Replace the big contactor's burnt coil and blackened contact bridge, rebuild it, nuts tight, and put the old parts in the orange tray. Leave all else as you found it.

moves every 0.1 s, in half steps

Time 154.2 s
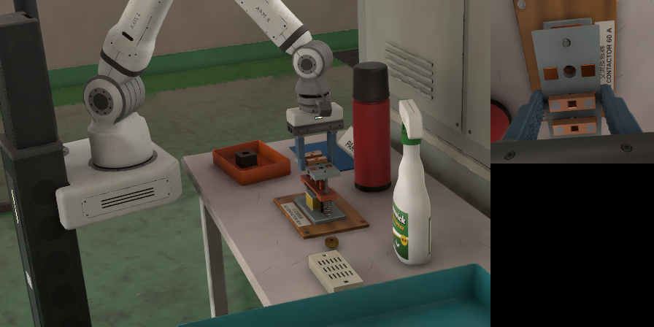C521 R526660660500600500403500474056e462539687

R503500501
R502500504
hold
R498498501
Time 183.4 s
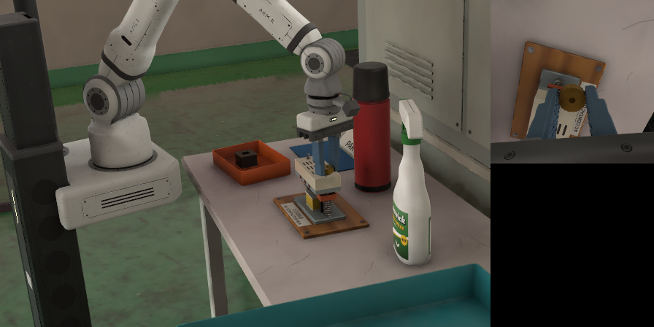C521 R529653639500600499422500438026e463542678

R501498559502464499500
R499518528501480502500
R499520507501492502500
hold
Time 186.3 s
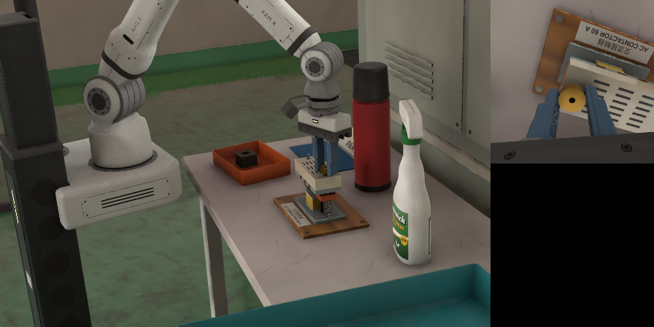C521 R530658647500600500446500584026e464542681

R497506499498622501500
R497506499498622501500
R496506500498620501500
R496506500498620501500
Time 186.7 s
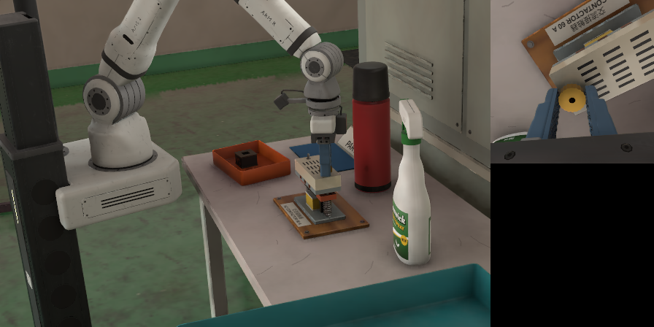C521 R530658646500600500526499596026e464542681

R496506500498620501500
R496506502498622501500
R496506502498622501500
R496506502499620503500
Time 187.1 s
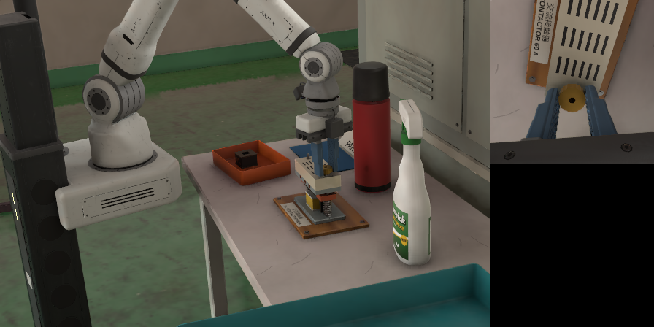C521 R530658646501600500589499545026e464542681

R496506502499620503500
R496506502499620503500
R497506504499620503500
R499506503499620503500
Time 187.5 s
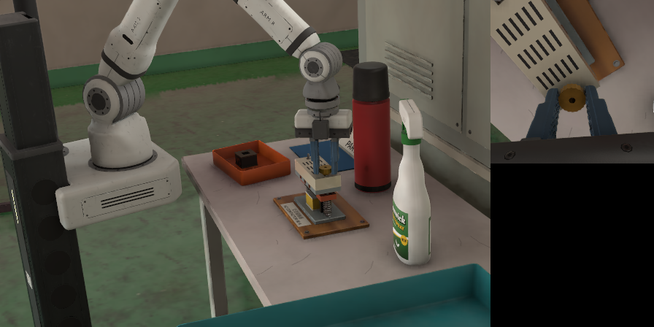C521 R530658646501600500593499465026e464542681

R499506503499622503500
R499506503501622502500
R499506503501620502500
R499506503500620500500
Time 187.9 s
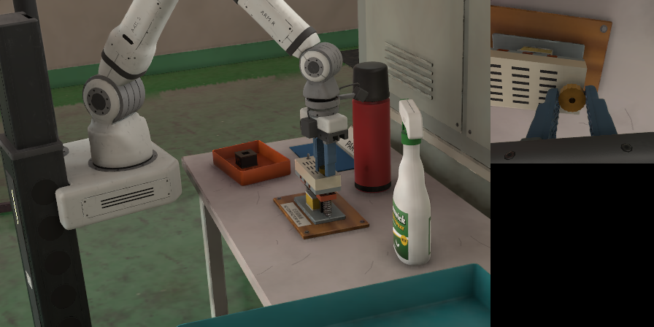C521 R530658646500600500536500407026e464542681

R501506502500620500500
R501506502500614500500
R500506500500574500500
R500506500500532500500
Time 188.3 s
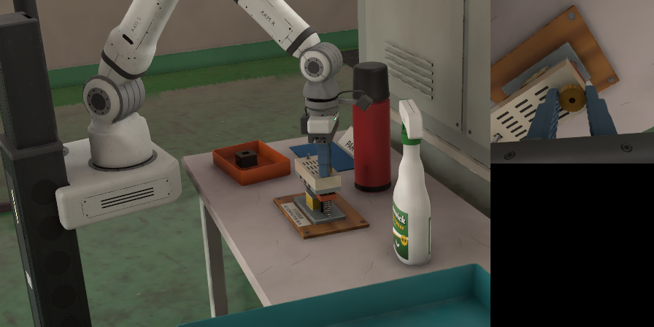C521 R530658647500600500474500403026e464542681

hold
hold
R500500500
hold
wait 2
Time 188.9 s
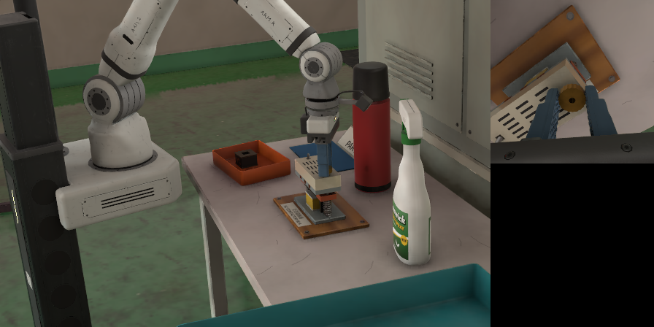C521 R530658647500600500473500404026e464542681

R500502500500480500510
R500506500500456500507
R500506500501424502500
R500502500501400502500
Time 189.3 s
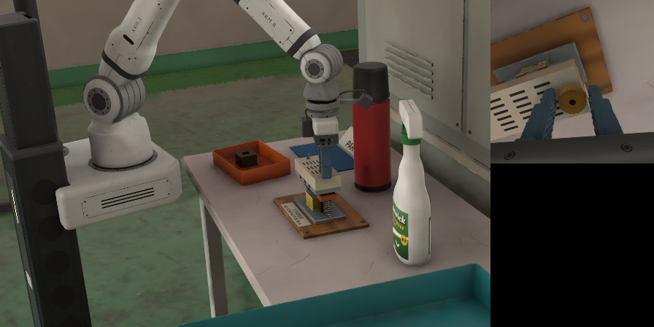C521 R530659647500600500510500401033e465543681

R500498500500384500500
R500498500502380499500
R500500500502380499500
R500500500501380502500
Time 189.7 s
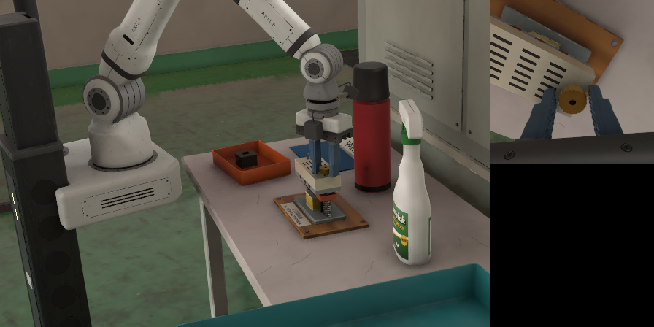C521 R530659647500600500581500441033e464543681

R500500500500380500500
R500498500500380500500
R500500500502382499500
R500500500501382502500
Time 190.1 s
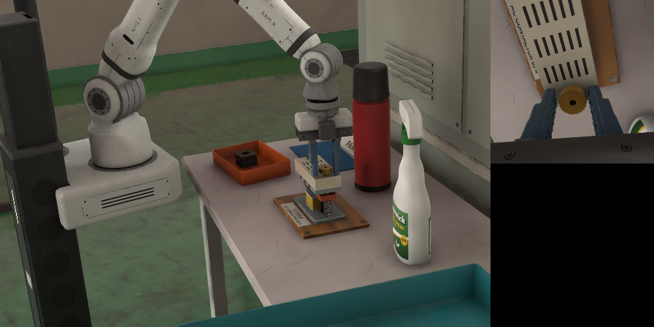C521 R530659647500600500598500520033e464543681

R500500500501380502500
R500498500500380500500
R500498500502380499500
R498498501500380500500
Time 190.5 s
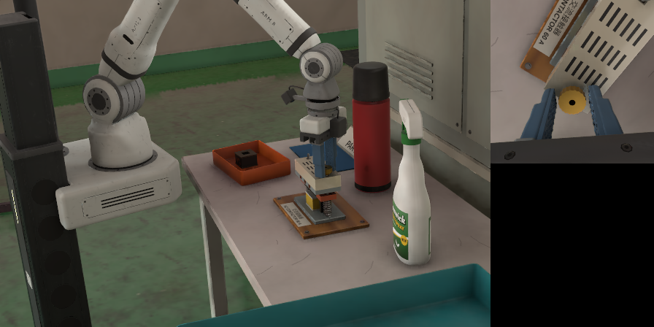C521 R530658647500600500551500586033e464542681

R500500500501380502500
R500500500501380502500
R500500500500380500500
R500500500502380499500
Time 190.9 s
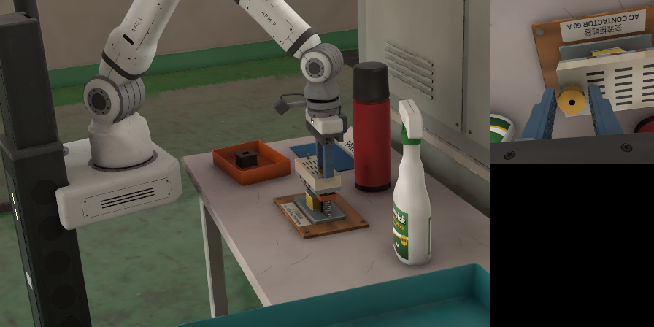C521 R530658647500600500470500595033e464543681

R500498500502382499500
R499500498500382500500
R500500500500380500500
R498498501500380500500
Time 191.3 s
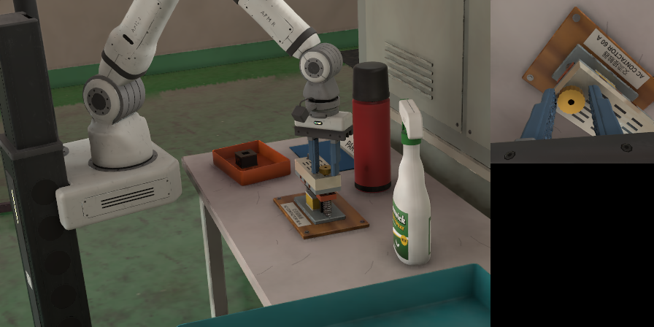C521 R530658647500600500409500541033e464542681

R500498500500380500500
R500500500500380500500
R500500500501380502500
R500500500501388502500
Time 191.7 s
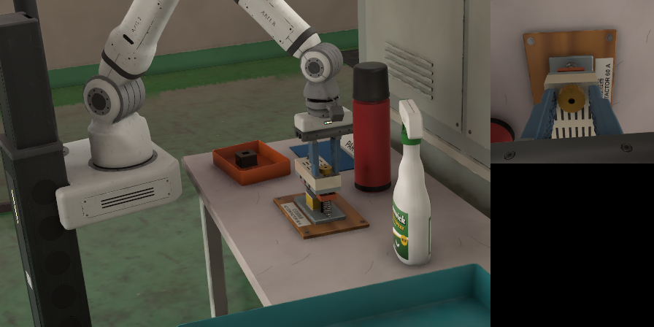C521 R530658647500600500408500460033e464542681

R500498500500428500500
R500500500500470500500
R500500500
hold
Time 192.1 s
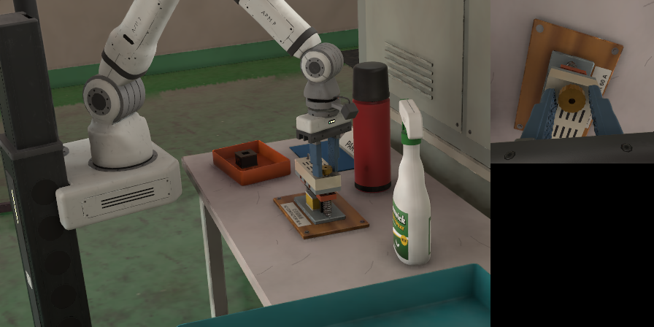C521 R530658647500600500419500441033e464543681

R500498500502500499487
hold
hold
hold
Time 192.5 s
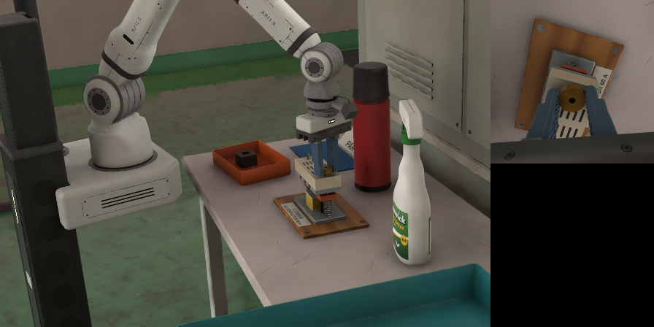C521 R530658647500600500420500441026e464542681

R499500498500508500500
R499500498498546501493
R499500498498586501500
R499500498497610499500
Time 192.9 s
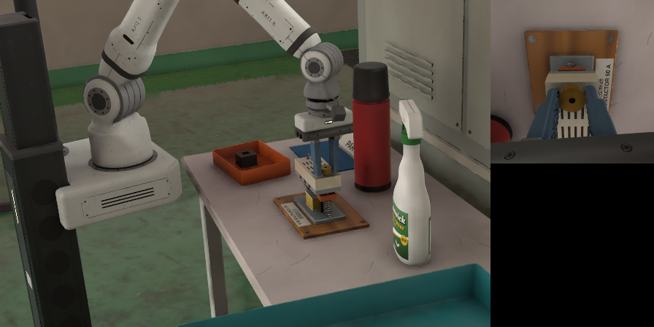C521 R530658647500600500403500476026e464542681

R499500498498614501500
R499500498498616501500
R499500498498616501500
R497500499498614501500
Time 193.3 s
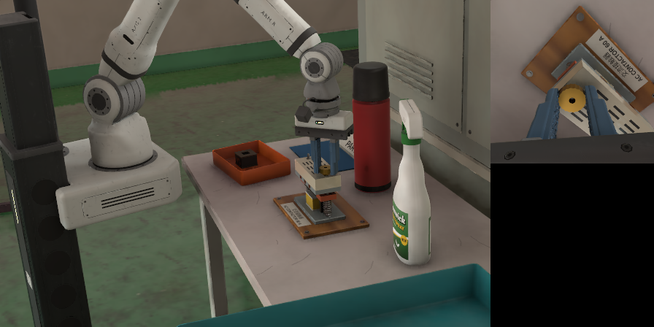C521 R530658647501600501415500553026e464542681

R497500499498614501500
R497500499498614501500
R497500499498614501500
R497500499499614503500
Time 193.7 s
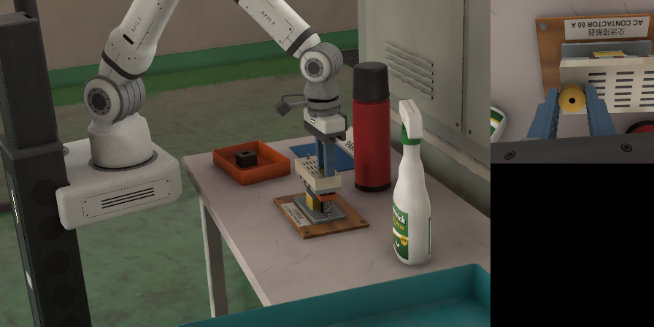C521 R530658647501600500479500598026e464542681

R496500500499616503500
R496500500499616503500
R496500500499614503500
R496502502499614503500
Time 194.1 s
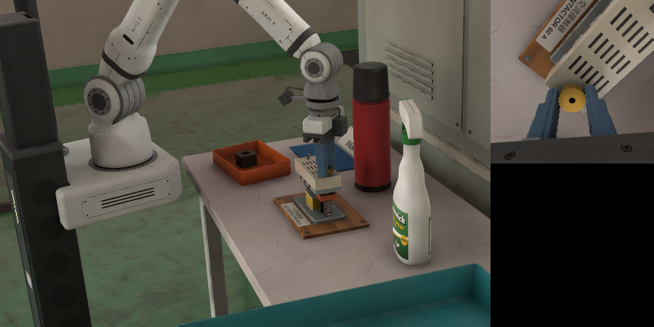C521 R530658646501600500556499583026e464542681

R496502502499614503500
R496502502499614503500
R496502502499614503500
R496502502499616503500
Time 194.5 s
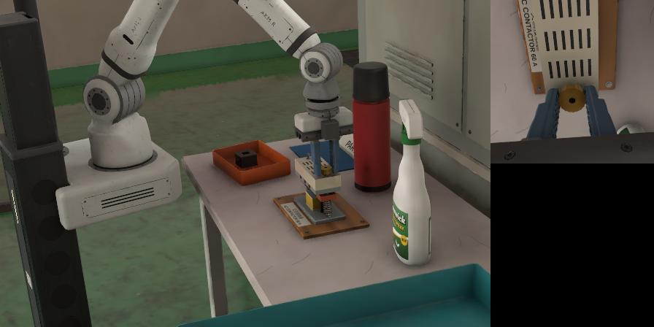C521 R530658646501600500598499517026e464542681

R496502502499616503500
R499502503499614503500
R499502503499614503500
R499502503501614502500
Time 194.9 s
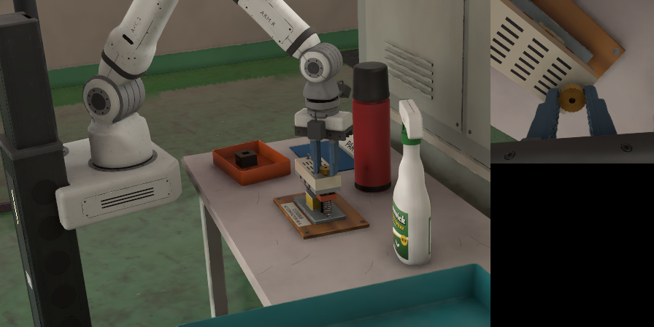C521 R530658646501600500581499441026e464542681

R499502503501614502500
R499502503501614502500
R499502503500614500500
R501502502500616500500
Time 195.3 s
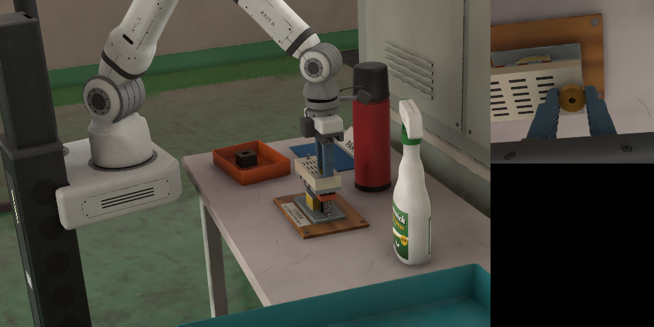C521 R529658646501600500514500401026e464542681

R500502500501608502500
R500502500500570500500
R500502500500528500500
hold
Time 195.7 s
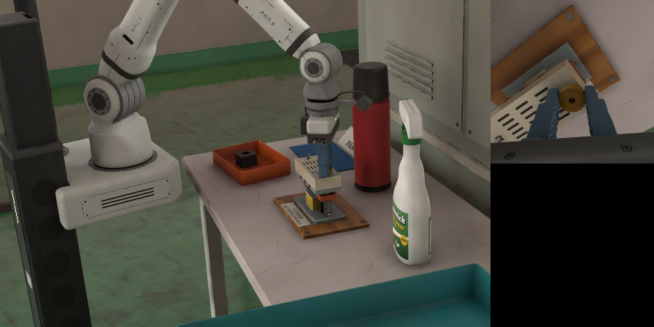C521 R530658647500600500473500404026e464542681

hold
R500502500501480502510
R500502500501456502508
R500502500500424500500
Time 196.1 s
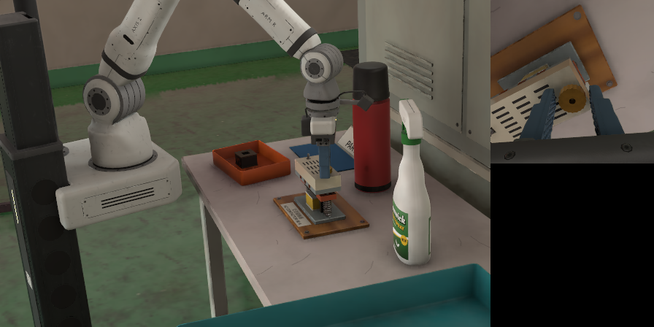C521 R530659647500600500492500400035e464543681

R500498500500398500500
R500498500500384500500
R500500500502380499500
R500500500503380501500
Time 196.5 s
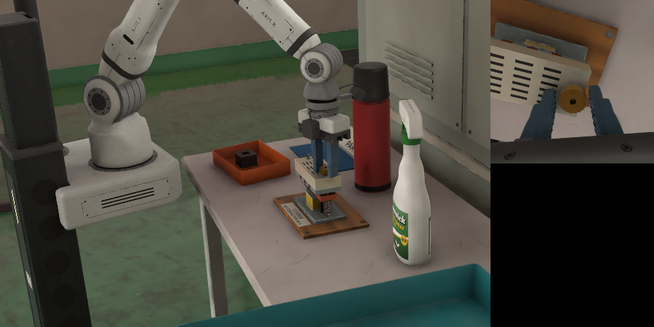C521 R530659647500600500566500425034e464543681

R500498500501380502500
R500498500500380500500
R500500500502380499500
R500500500502380499500
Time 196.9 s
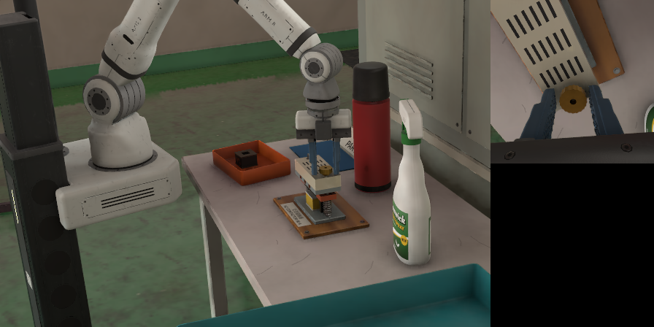C521 R529658647500600500600500500034e464542681

R500500500500380500500
R500500500500382500500
R500498500501382502500
R500500500501380502500
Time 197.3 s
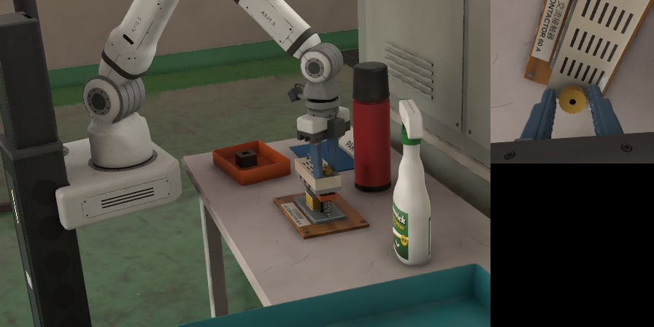C521 R530658647500600500568500574034e464543681

R500500500500380500500
R498500501502380499500
R499498498502380499500
R500500500500380500500
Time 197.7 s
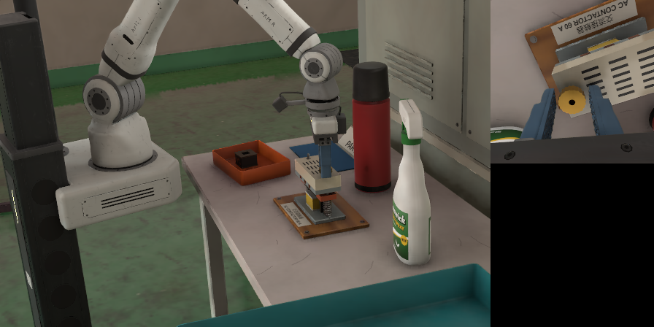C521 R530658646500600500490500600034e464542681

R500500500500380500500
R500500500500380500500
R500498500500382500500
R500500500500382500500
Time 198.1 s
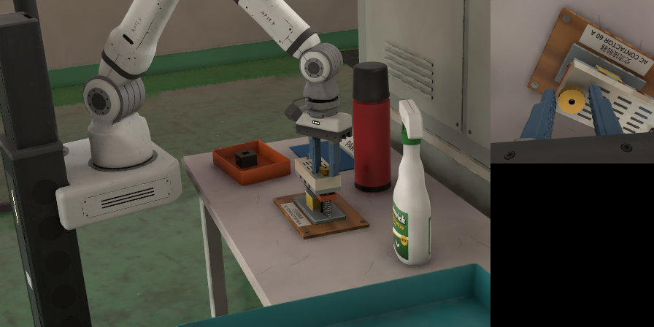C521 R530658647500600500420500560034e464542681

R500500500501380502500
R500500500501380502500
R500498500500380500500
R500498500502380499500
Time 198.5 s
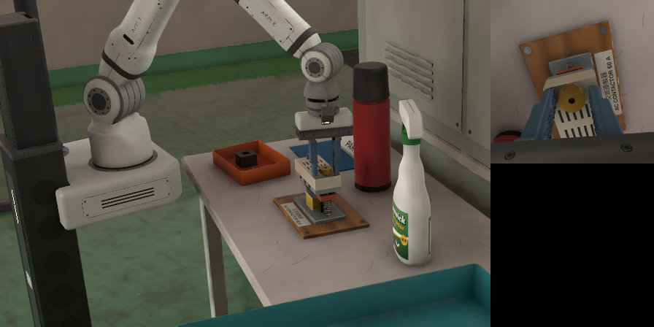C521 R530658647500600500402500480034e464542681

R500500500502388499500
R500500500500428500500
R500500500500470500500
hold
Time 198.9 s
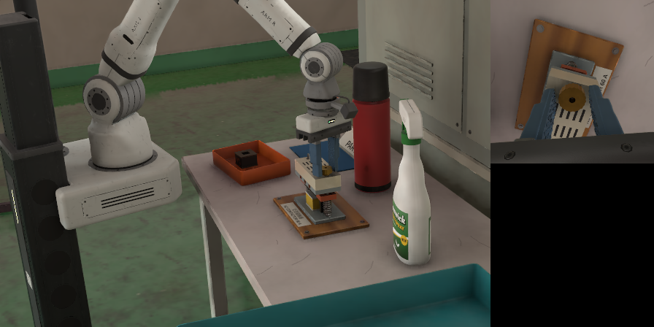C521 R530658647500600500419500441034e464542681

hold
R500500500500500500486
hold
hold
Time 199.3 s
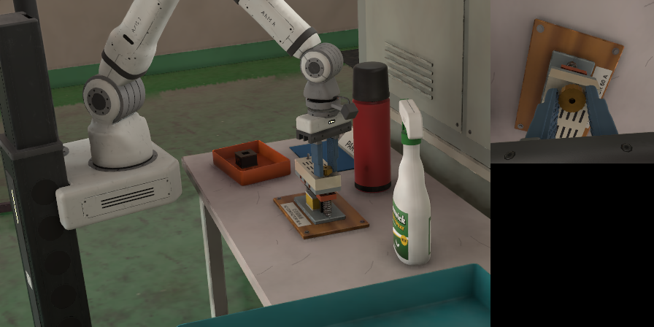C521 R530658647500600500420500441027e464543681

hold
R500498500500508500500
R500500500500546500492
R500500500500586500500
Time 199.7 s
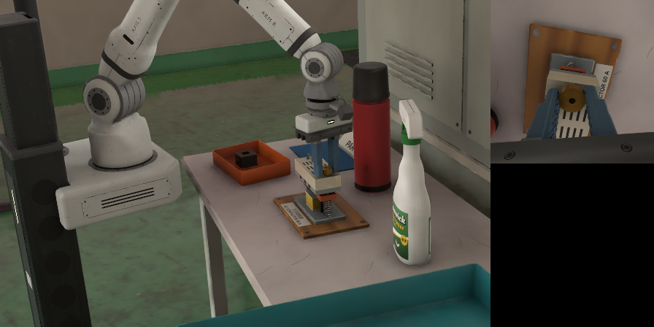C521 R530658647500600500409500458026e464543681

R500500500500610500500
R499500498498614501500
R497500499498614501500
R497500499498614501500
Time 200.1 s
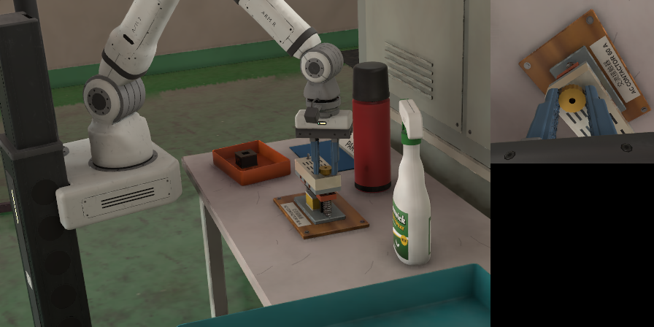C521 R530658647500600500406500535026e464543681

R497500499498614501500
R497500499498614501500
R497500499498616501500
R497500499498616501500
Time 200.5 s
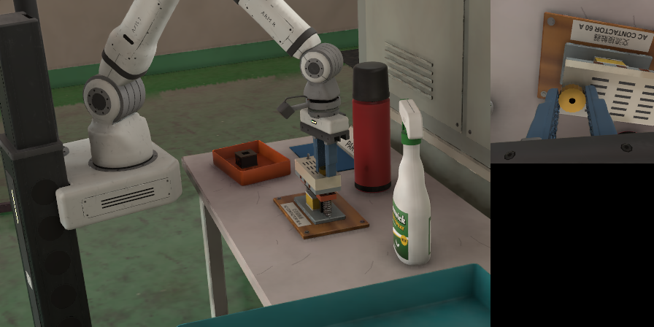C521 R530658647501600501461500592026e464543681

R497500499498614501500
R497500499498614501500
R497500499498614501500
R498500501499614503500
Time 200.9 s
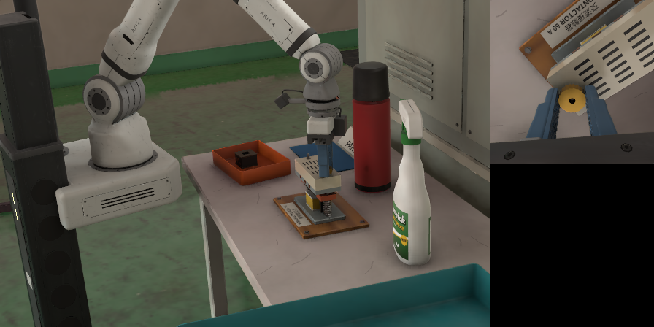C521 R530658646501600501538499592026e464542681

R498500501499614503500
R496500502499616503500
R498500501499616503500
R498500501499614503500
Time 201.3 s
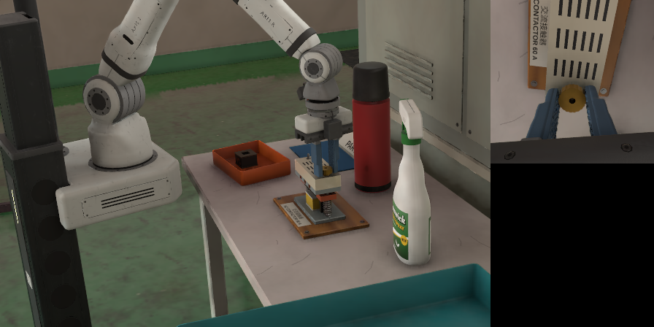C521 R530658646501600500593499536026e464542681

R498500501499614503500
R498500501499614503500
R498500501499616503500
R498500501499616503500
